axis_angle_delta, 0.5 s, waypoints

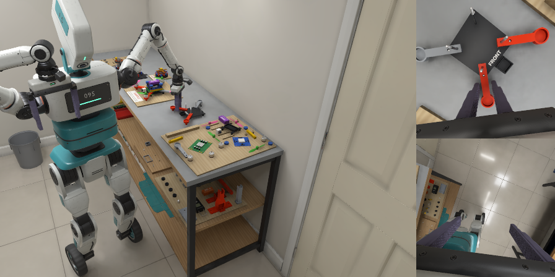R 318 -194 403, 0 0 -100, 0 -100 0, 128. L -56 642 27, 0 0 -100, 53 -85 0, 32. Base. Camera 1452 -514 1020, -61 58 -54, 67 74 3

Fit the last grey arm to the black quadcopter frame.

right position: 0.0 0.0 0.0
left position: 1.3 -0.9 2.6; rotation: -0.22 0.16 -0.96 1.0
base: 0.0 0.0 0.0
